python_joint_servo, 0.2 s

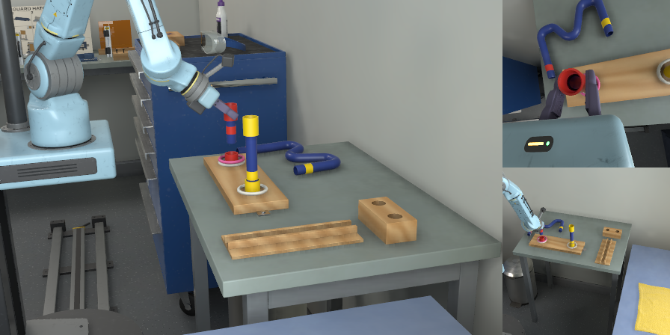R joints 55 27 9 135 -49 -42 -152, 443 -267 139, 76 -2 -64, -2 -100 0, 30. Torso joints 505. Base. Camera 141 -1644 461, 23 92 -30, 97 -25 -3
arm.servo_j([0.965, 0.479, 0.151, 2.360, -0.848, -0.729, -2.660])
arm.gripper.move(0.030)
torso.move(0.505)
base.move(0.000, 0.000, 0.000)

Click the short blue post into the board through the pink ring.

arm.servo_j([0.954, 0.516, 0.134, 2.368, -0.798, -0.762, -2.709])
arm.gripper.move(0.021)
